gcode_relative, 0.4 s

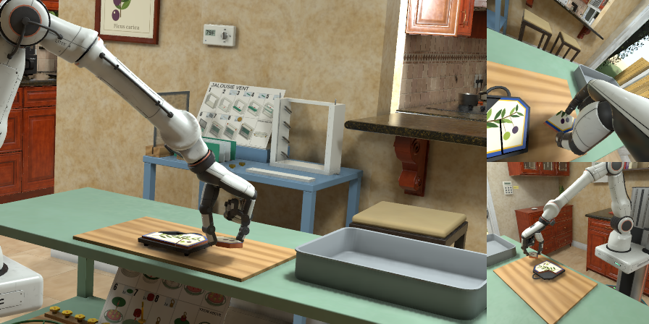R 621 -186 72, 2 -1 -100, 95 -32 2, 30, tips 21 30 177, 22 100 178, 9 63 90, -14 59 80, -31 59 73. Base. Camera -643 -1550 569, 68 71 -17, 73 -68 6

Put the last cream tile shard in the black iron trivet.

G91 G1 X-0.9 Y12.9 Z1.7 A-0.2 B0.1 C-9.1 S15.9
M100 (middle) 0.0 1.0 -0.7
M100 (ring) -0.9 1.4 -0.8
